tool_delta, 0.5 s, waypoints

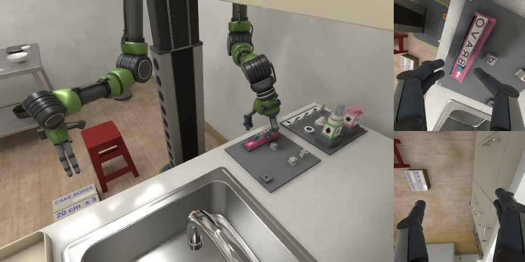R -459 522 535, -4 100 -6, 58 -2 -82, 126, tips 0 -75 146, 12 74 147, -12 74 147. L 209 524 656, -11 99 10, 74 14 -65, 55, tips 0 37 146, 12 -36 146, -12 -36 146. Base. Camera 589, -3 62 78, 100 4 0

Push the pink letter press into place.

R500500500 L500504531500500501501t500500500i500500500m500500500
